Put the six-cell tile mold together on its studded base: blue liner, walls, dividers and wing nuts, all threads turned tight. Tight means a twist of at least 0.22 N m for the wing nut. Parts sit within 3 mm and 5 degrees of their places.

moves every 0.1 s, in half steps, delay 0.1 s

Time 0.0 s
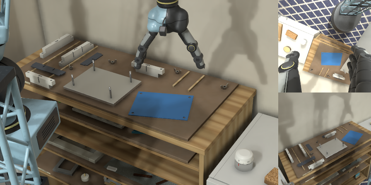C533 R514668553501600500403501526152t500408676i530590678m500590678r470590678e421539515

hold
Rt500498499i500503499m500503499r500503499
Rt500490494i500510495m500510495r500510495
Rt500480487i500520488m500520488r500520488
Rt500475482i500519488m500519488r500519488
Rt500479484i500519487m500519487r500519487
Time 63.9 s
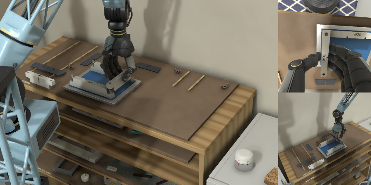C533 R469730640496600501418496556014t500480675i530518678m500518678r470518678e459570569

R498502504
R499502501
R500502500
R501502499
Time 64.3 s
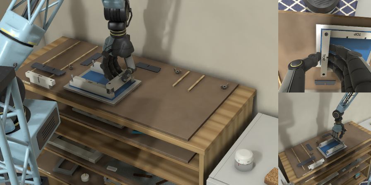C533 R469731640496600501418496556014t500480675i530518678m500518678r470518678e459570570

R501504499
R503504500
R504502502
R503502503
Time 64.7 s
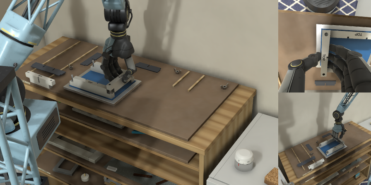C533 R469732640496600501418496556014t500480675i530518678m500518678r470518678e459571570

R501502504
R498504504
R499504501
hold
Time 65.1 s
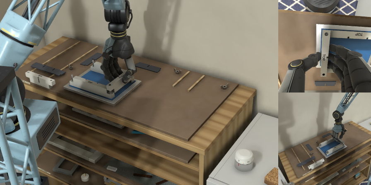C533 R469732640496600501418496556014t500480675i530518678m500518678r470518678e460571570

R500506500
R501508501
hold
R501508501
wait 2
R501506501
R501504501
R501504504
hold
R500506503
R497506503
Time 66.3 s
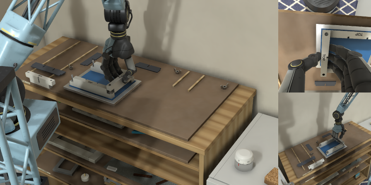C533 R469732640496600502418496556014t500480675i530518678m500518677r470518678e460571571

R499506501
R499506499
R501508499
R504508499499498501500
R504508502
R504508504
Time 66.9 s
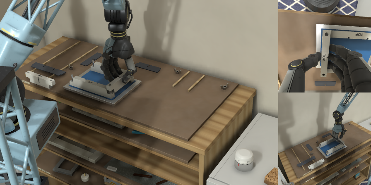C533 R469733640496600501417496556014t500481675i530519678m500518677r470518677e460571570

R501508504
R498510504
hold
R499510501
R500510500
hold
R501512501
hold
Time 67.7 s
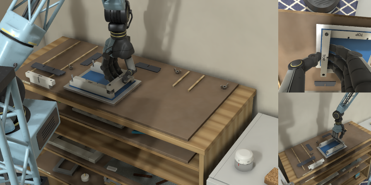C533 R469733640496600501417496556014t500481675i530518678m500518677r470517677e460571571

hold
R501508501
R501506501
R501506504
hold
R498506504
R497508503
R497508500
R499508499
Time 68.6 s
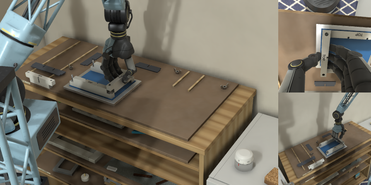C533 R469733640496600501417496556014t500480675i530518678m500518677r470517677e460571571

R503508497
R506508498t500517493i500489496
R504510502
R504510504
R501510507
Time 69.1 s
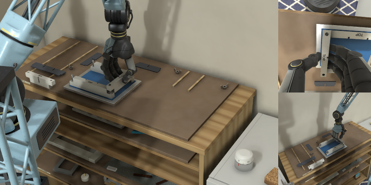C533 R469733640496600501417496556014t500481675i530519678m500518677r470518677e460571570

R498510507
R497512503
R497512500
R499512499
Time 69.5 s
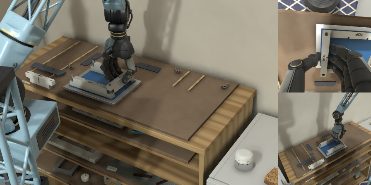C533 R469733640496600501417496556014t500480675i530518677m500518677r470517677e460571571

R501512499
hold
R501512501
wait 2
R501500501
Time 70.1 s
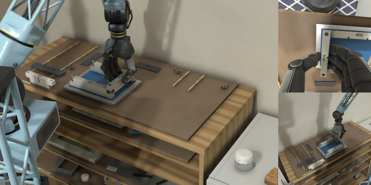C533 R469733640496600501417496556014t500480675i530518677m500518677r470517677e460571571

R501488501e504496489
R500476503
R501468501
R500478503
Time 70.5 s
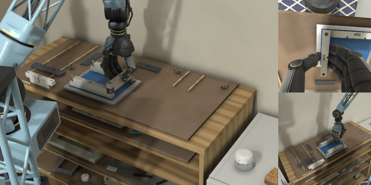C533 R469730640496600501417496556014t500480675i530518677m500518677r470518678e460571569

hold
R500500500
hold
R499498499
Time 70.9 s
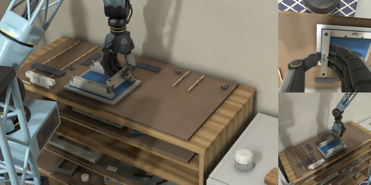C533 R469728641496600501417496556014t500480675i530518677m500518677r470518678e459569568

R503490497503500500500
R504484496
R503492495503500500500
R499508499
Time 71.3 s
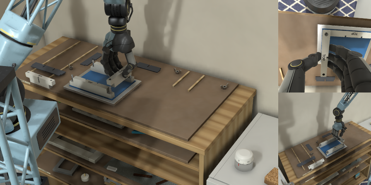C533 R470726640496600502417495556014t500480675i530518677m500518677r470518678e459568566

R497518503
R496516504
R497510503
R499506501
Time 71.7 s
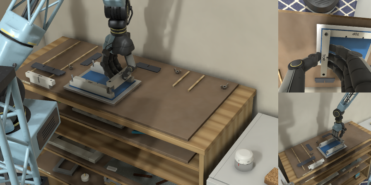C533 R469729641496600503417495556014t500480675i530518677m500518677r470518678e460569567

R499504501
R497502500
R497502497
R499504496
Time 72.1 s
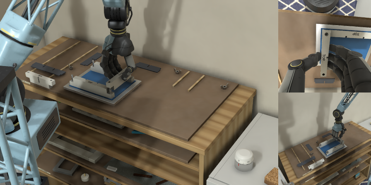C533 R469729641496600503417495556014t500480675i530518677m500518677r470518678e460570568

R503504497
R504504499
R504504502
R501504504
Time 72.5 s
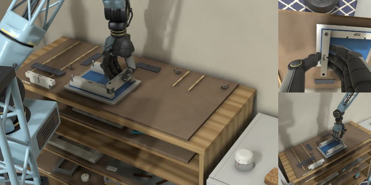C533 R469730640496600503417495556014t500480675i530518677m500518677r470518678e460570568

hold
R498502504
R499502501
R497504500
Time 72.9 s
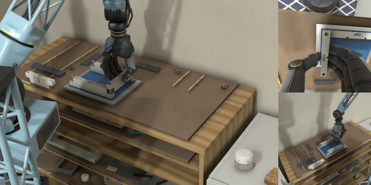C533 R469731640496600503417495556014t500480675i530518677m500518677r470518678e460571569

R500502497
R501502499
R503504500
R504504502
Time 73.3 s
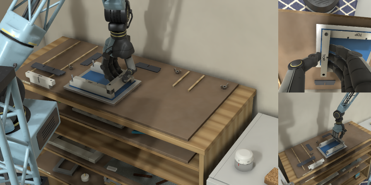C533 R469732640496600503417495556014t500480675i530518677m500518677r470518677e460571569

R503504503
R500506506
R498506504
R497508503
R499510501
R500510500
R500512500
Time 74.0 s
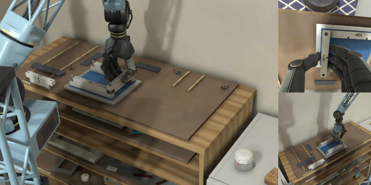C533 R469732640496600503417495556014t500480675i530518677m500518677r470517677e460571569

hold
R500512503
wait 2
R499506501497500503500
R499500501496500504500
R500500503
hold
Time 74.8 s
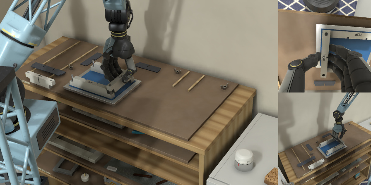C533 R469732640495600502417495556014t500480675i530518678m500518677r470517677e461571569

R499502501
hold
R499502499
R499504496
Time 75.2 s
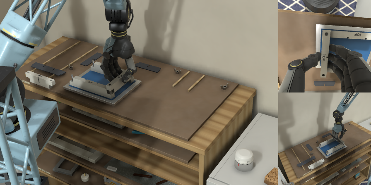C533 R469732640495600502417495556014t500480675i530518678m500518677r470517677e461572569

R500504497
R504504499
R504504502
R503504503
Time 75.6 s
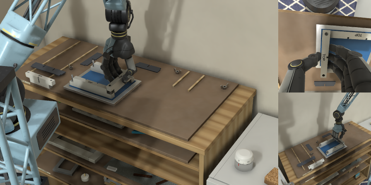C533 R469732640495600502417494555014t500480675i530518678m500518677r470517677e461572569

R500504506
R497504505
R497504503t500517494i500488496r500491498
R497504500
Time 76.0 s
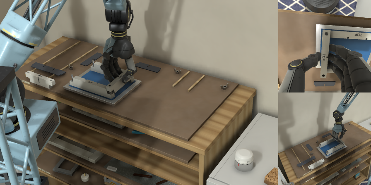C533 R469732640495600502417495556014t500480675i530518678m500518677r470517677e461572569

R500504497
R503506497
hold
R504504502
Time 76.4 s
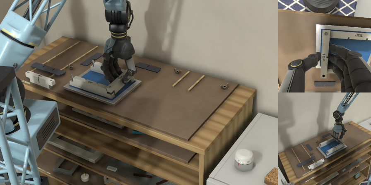C533 R469733640495600502417494556014t500480675i530518678m500518677r470517678e461572569

R501504504
R500504506
R498506504
R497506503
R499506501
hold
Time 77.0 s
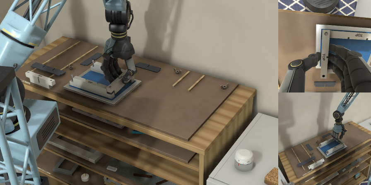C533 R469733640495600502417495556014t500480675i530518678m500518677r470517678e461572570

R501508501
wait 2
R500492503
R500478503
R501466501
R500460500
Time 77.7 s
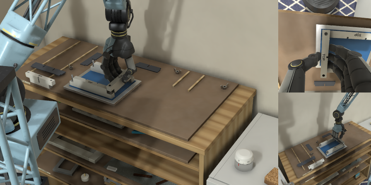C533 R469731640494600501417495556015t500480676i530518678m500518677r470518678e461571569

R500460500
R500466500
R500478500
hold
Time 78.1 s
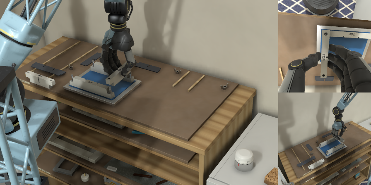C533 R469723640494600501417495556015t500480676i530518678m500518677r470518678e459567565

hold
hold
R504508499494500502500
R507518499490502506500
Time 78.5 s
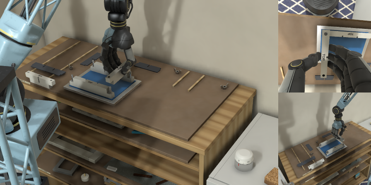C533 R469722640494600501417495556015t500480676i530518678m500518677r470518678e458567564

R506524500491502505500
R503522500
R496516501
R496514504
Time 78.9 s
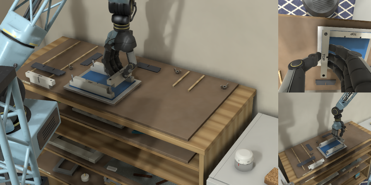C533 R470727640491600496418495557015t500480676i530518678m500518677r470518678e462571567

R497510503
R499506501
R497502500
R497502500i500488495m500491498r500490496
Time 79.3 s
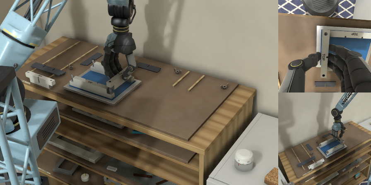C533 R469729641491600496418495557015t500480676i530518678m500518677r470518678e462572569

R499504499
R499504496
R502504496
R504502499
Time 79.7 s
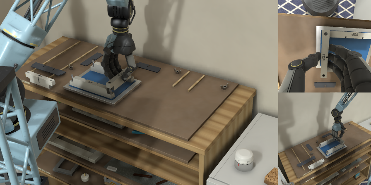C533 R469730640492600496418495557014t500480676i530518678m500518678r470518678e462572569

R504502502
R503502503
R500502503
R498504504
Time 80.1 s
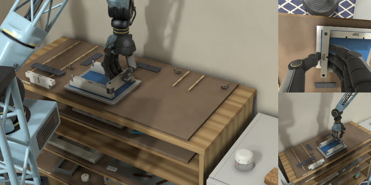C533 R469730641491600496418495557014t500480676i530518678m500518678r470518678e463573570

R499504501
R499502499
R500502497
R503502497
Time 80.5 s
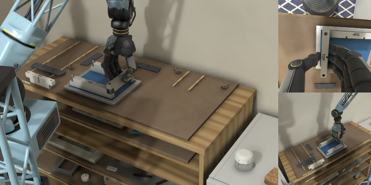C533 R469731641491600496418495557014t500480676i530517678m500518678r470518678e463573570

R503504500
R504502502
R503504503
R500502503
